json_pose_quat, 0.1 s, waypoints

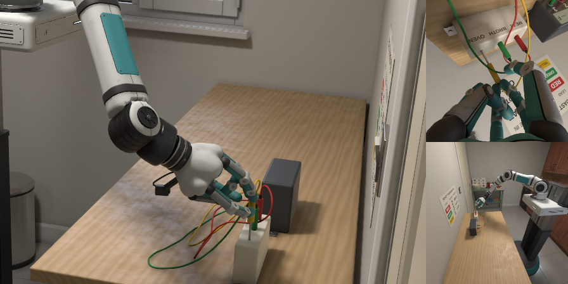R 707 -343 166, 71 42 -56, 48 29 83, 19, tips 0 28 100, 33 -11 147, 8 9 149, -9 9 149, -33 -11 147. Camera 904 -1525 658, -21 93 -31, 97 24 6
{"arm": {"position": [0.707, -0.343, 0.166], "rotation": [0.232, 0.435, 0.769, 0.406], "gripper": 0.019, "thumb": [0.000, 0.028, 0.100], "index": [0.033, -0.011, 0.147], "middle": [0.008, 0.009, 0.149], "ring": [-0.009, 0.009, 0.149], "little": [-0.033, -0.011, 0.147]}}

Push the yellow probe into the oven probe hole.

{"arm": {"position": [0.707, -0.343, 0.165], "rotation": [0.232, 0.436, 0.769, 0.406], "gripper": 0.005, "thumb": [0.000, 0.027, 0.100], "index": [0.033, -0.010, 0.146], "middle": [0.004, 0.006, 0.146], "ring": [-0.004, 0.006, 0.146]}}
